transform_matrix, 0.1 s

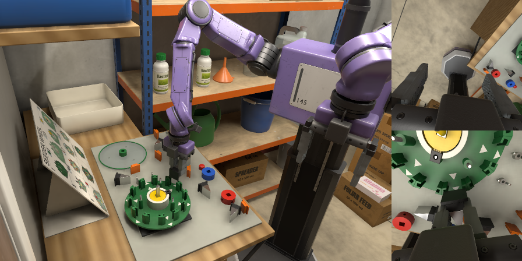R 429 -327 112, 0 0 -100, 10 -100 0, 24. L 525 124 422, 0 0 -100, 0 -100 0, 94. Base. Camera 1067 184 770, -70 -49 -52, -61 79 7
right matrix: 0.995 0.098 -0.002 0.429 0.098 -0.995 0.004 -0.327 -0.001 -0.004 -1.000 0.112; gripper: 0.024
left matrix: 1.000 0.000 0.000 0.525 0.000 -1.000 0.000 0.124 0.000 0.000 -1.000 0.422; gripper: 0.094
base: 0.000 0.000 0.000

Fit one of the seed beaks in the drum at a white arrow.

right matrix: 0.994 0.106 0.002 0.429 0.106 -0.994 -0.004 -0.326 0.001 0.004 -1.000 0.110; gripper: 0.000
